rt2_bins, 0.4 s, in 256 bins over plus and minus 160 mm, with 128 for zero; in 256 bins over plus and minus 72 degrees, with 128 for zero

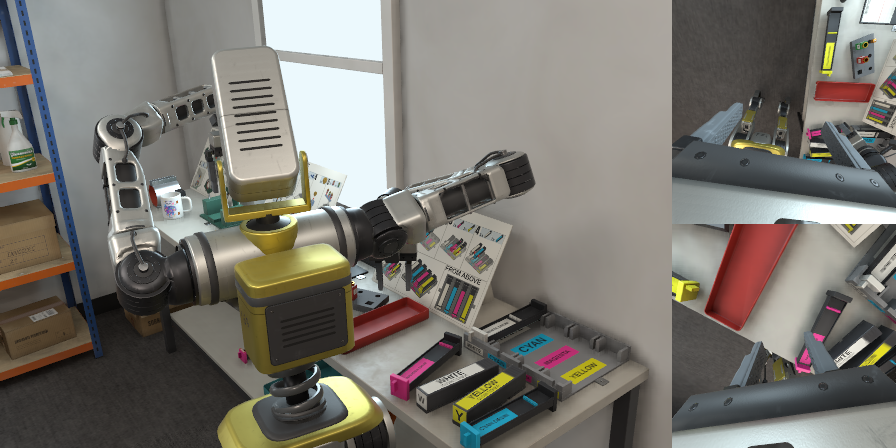R 257 -360 193, 0 0 -100, -54 -84 0, 55. L 400 -51 471, 0 0 -100, 0 -100 0, 110. Base. Camera -989 301 901, 86 -36 -36, -41 -91 -6

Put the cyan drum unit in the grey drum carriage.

0 128 128 128 128 128 128 128 128 128 128 128 128 128 0 128 128 119
